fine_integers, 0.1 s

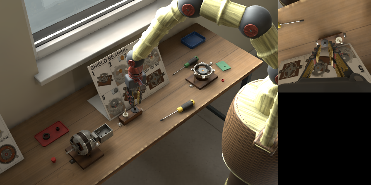R 631 146 98, 1 0 -100, 41 91 1, 27. Base. Camera -206 1173 1493, 44 -55 -71, -78 -62 0
63051,14593,9782,6486,30621,47,2734,0,0,0

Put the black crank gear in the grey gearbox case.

63307,14622,7187,6491,30643,23,2733,-3,0,0
